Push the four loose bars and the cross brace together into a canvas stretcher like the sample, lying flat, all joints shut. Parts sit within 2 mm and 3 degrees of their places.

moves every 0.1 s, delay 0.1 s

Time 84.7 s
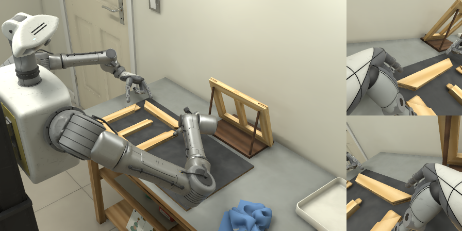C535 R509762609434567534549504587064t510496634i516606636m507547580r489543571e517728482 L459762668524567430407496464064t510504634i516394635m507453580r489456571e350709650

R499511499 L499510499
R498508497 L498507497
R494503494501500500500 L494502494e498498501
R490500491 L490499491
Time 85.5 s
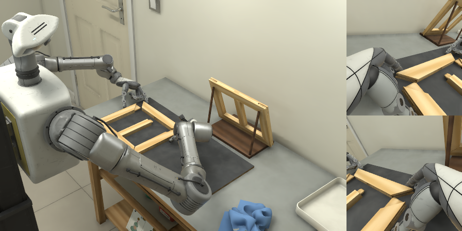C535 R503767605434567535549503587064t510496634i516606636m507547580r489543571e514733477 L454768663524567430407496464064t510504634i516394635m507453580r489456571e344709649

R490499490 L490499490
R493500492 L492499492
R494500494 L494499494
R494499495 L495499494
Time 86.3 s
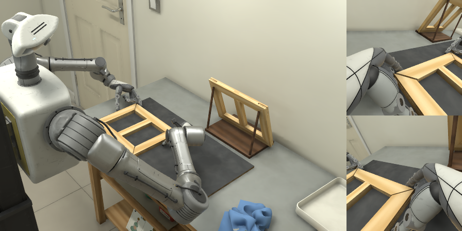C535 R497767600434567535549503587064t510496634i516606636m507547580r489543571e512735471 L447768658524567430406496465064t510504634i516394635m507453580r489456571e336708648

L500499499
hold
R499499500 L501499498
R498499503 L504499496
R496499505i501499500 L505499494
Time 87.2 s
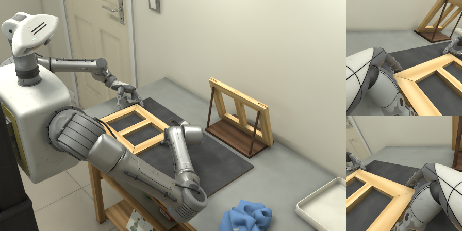C535 R495768602434567534549503587064t510496634i516605636m507547580r489543571e511736473 L449768655524567430406496465064t510504634i516394635m507453580r489456571e337708648

R498499502t500509501i500491501m500500497r500500497 L503499497
Rt500514502i500487502 L502499497t500499500
Rt500515502i501487502m500500496r500500497 Lt500497500
R499499499t500513501i501490501m500500497r500500497 L500499498
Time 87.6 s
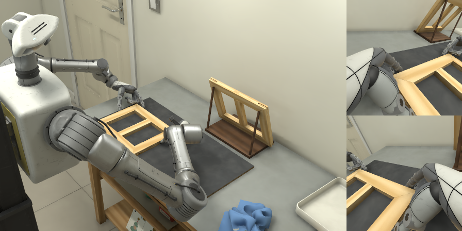C535 R495768603434567534548504587061t510497634i516601636m507547577r489543569e511736474 L450768655523567429406496465067t509506633i516394635m507453580r489456571e338708648

R500499498t500511501i501491501m500500497r500500497 L499499500t501495501
R503499497t500511501i500490501m500500497r500500497 L498499504
R507499496t499507501i500493501m500500497r500501497 L498498508t501495501
R509499495t499502500i500496500m500500497r500501497 L498499509t500499500
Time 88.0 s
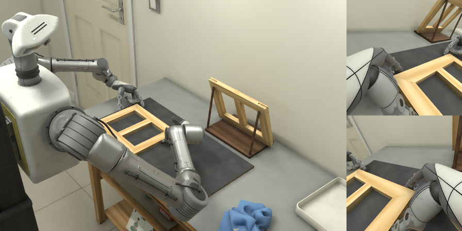C535 R496768602434567534548503587052t511504635i516598637m507547573r489543565e511736474 L450768656524567429406496465063t510502634i516394635m507453580r489456571e338708648

Rt499497499i500501499m500500497 Lt500501500
Rt499490498i500511498m500500507r500499506
Ri500510499m500500507r500499509 L499498499t500502500
R500499499m500500507r500499506
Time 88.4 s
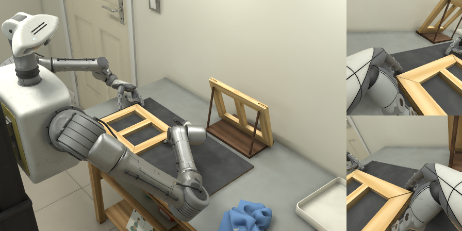C535 R498768602434567534549504587058t510501634i516602636m507546575r489543566e512735473 L450768658524567429406496465063t510503634i516394635m507453580r489456571e339709648

Rm500500504r500500503
hold
R499499497 L498499498
R497499494 L495499497
R496499493 L494499497500499500500
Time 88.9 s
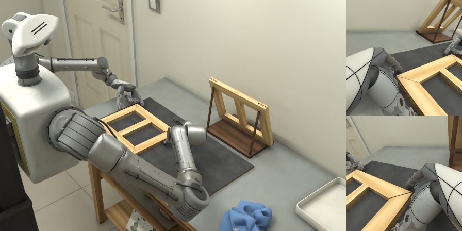C535 R498768601434567534549504587063t510497634i516606636m507547580r489543571e512735473 L449768658524567429406496465064t510504634i516394635m507453580r489456571e338709648

R496498494 L494499497
R498499496
hold
hold
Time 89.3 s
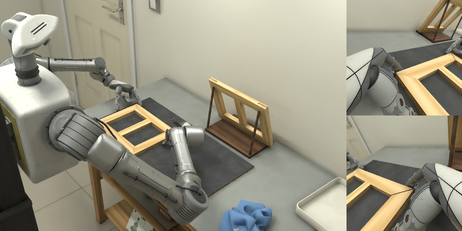C535 R497767599434567534549503587063t510497634i516606636m507547580r489543571e512735471 L447768658524567430407496464064t510504634i516394635m507453580r489456571e336708647

hold
R498499502 L502498496
R496499505 L505498494
R495499506 L506499493
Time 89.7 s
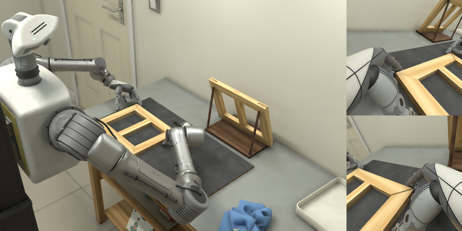C535 R497767600434567534549504587063t510497634i516606636m507547580r489543571e512736471 L447768657524567430407496464064t510504634i516394635m507453580r489456571e336708647

R495499505 L505499493
R496499504 L504499494
R498499503 L504499495
R499499502 L504499497
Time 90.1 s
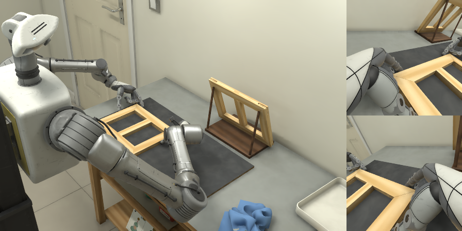C535 R495768603434567534549504587063t510496634i516606636m507547580r489543571e511737474 L450768655524567430407496464064t510504634i516394635m507453580r489456571e337708648

R499499502 L503499497t500498500
L502499497
Rt501503501 Lt501495501
R500498498t501504501 L499499500t501494501
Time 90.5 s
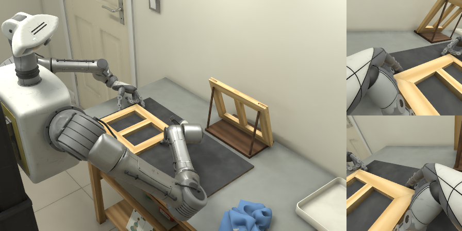C535 R495768604434567534548504587066t509494633i516606636m507547580r489543571e511736475 L451768655524567430406496465068t509507633i516394635m507453580r489456571e338709648

R503498497500501500500 L498499502t501493501e502498502
R507499496t501505501 L498499506
R510499495 L498498509t500496501
R508499496t500500501 L499498507t500500501
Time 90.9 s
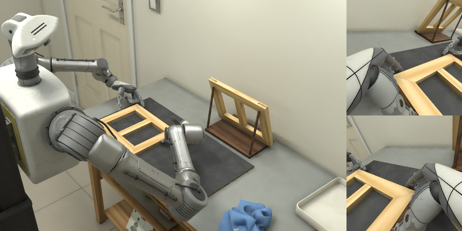C535 R496767603434567534549504587063t510497634i516606636m507547580r489543571e512736474 L450768656524567430407496465062t510502634i516394635m507453580r489456571e338708648

Rt500498500 Lt499502500
hold
Lt500502499
hold
hold
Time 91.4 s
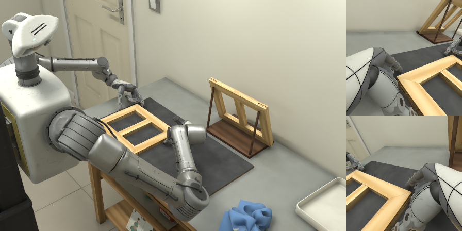C535 R498767602434567534549504587063t510497634i516606636m507547580r489543571e512735473 L450767658524567430407496464063t510503634i516394635m507453580r489456571e339708648

R501493497 L498493501
R504487495 L497487504
R506482494 L496482505
R505480492 L494479505
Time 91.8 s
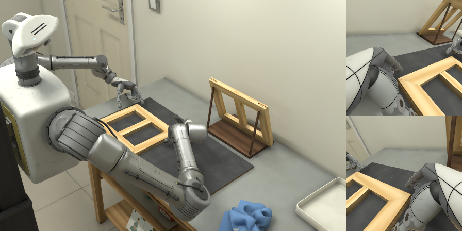C535 R499764601434567534549504587063t510497634i516606636m507547580r489543571e513734473 L449764660524567430407496464064t510504633i516394635m507453580r489456571e338707649

R501476485501504501500 L487475503499496499500
R496471478502508502500 L478471499498492499500
R492467470503511502500 L469466495498488498500
R489464464503514502500 L464464494497486497500e455458490
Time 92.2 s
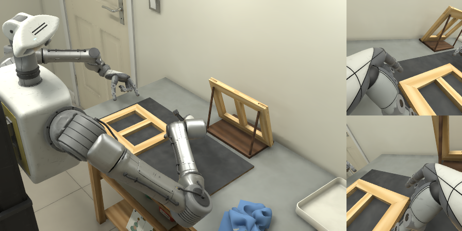C535 R500753594436565541556503583063t510497634i516606636m507547581r489543571e514733466 L442753661531566431410497456064t510504633i516394635m507453580r489456571e329699648

R488466460504516503500 L460466494497484497500e456452486
R488470460504516503500 L459469495497484496500e457448482
R489477463503515502500 L462476494497485496500
R490483467503513502500 L466483495497487497500
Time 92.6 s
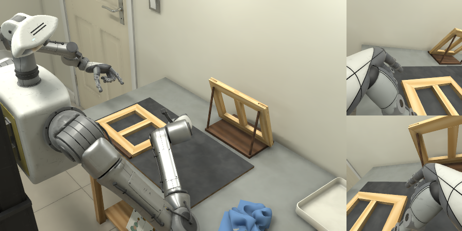C535 R495739578446561558574501567063t510497634i516606636m507547581r489543571e504741450 L426739659550561439423500436064t510504633i516394635m507453580r489456571e309677642

R490488470503512501500 L469488496498488498500
R491492474502511501500e485502477 L473492496498489498500
R493496479502508501500e508481473 L479495496499492498500
R497498489501504500500e513481482 L489497498
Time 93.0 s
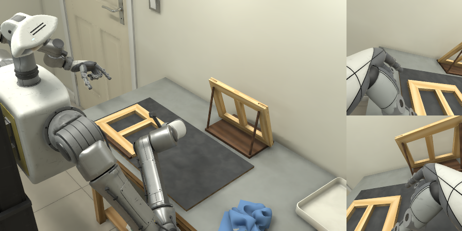C535 R492734567457558569585500553063t510497634i516606636m507547581r489543571e494746440 L414734658562558448436500423064t510504633i516394635m507453580r489456571e299662634

R500500496e507492495
L500499500
hold
hold
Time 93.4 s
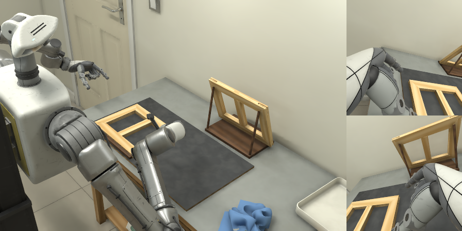C535 R492734565459558570586500551063t510497634i516606636m507547581r489543571e497741435 L413734658563558448437500423064t510504633i516394635m507453580r489456571e297661632

hold
hold
L499499499
L498499499
hold
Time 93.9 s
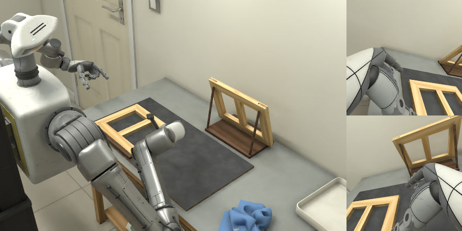C535 R492734565458558570586500551063t510497634i516606636m507547581r489543571e497741435 L412734658563558448437500423064t510504633i516394635m507453580r489456571e297661632

R499499499
hold
hold
hold
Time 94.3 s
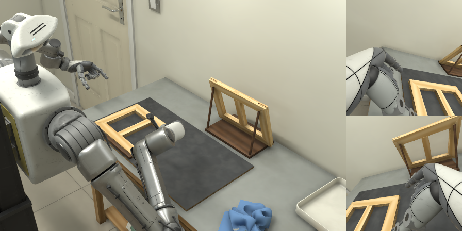C535 R492734565458558570586500551063t510497634i516606636m507547581r489543571e497741435 L412734658563558448437500423064t510504633i516394635m507453580r489456571e297661631

hold
hold
hold
hold
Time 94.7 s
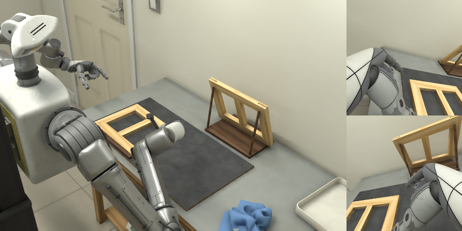C535 R492734565458558570586500551063t510497634i516606636m507547581r489543571e497741435 L412734658563558448437500423064t510504633i516394635m507453580r489456571e297661631

done
